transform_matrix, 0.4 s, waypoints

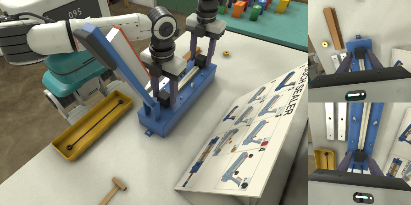R 508 35 903, 1 0 -100, 100 8 1, 58. L 488 282 902, 0 0 -100, 100 8 0, 58. Camera 804 -300 1385, -48 46 -75, 74 67 -6
right matrix: -0.076 0.997 0.005 0.508 0.997 0.076 0.003 0.035 0.003 0.005 -1.000 0.903; gripper: 0.058
left matrix: -0.075 0.997 0.002 0.488 0.997 0.075 -0.001 0.282 -0.001 0.002 -1.000 0.902; gripper: 0.058

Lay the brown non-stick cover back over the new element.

right matrix: -0.075 0.997 0.005 0.508 0.997 0.075 0.003 0.034 0.002 0.005 -1.000 0.940
left matrix: -0.076 0.997 0.002 0.488 0.997 0.076 -0.001 0.284 -0.001 0.001 -1.000 0.938
